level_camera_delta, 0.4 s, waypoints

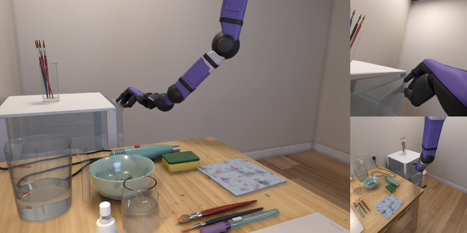R -241 232 1203, -80 56 23, -29 -69 66, 5, tips 10 36 120, 23 62 123, 4 50 117, -12 54 120, -28 88 105. Camera 327, 0 23 97, 100 -2 0

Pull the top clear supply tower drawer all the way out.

R579502532500500499495t511540473i496465484m501497499r500497500l500501500
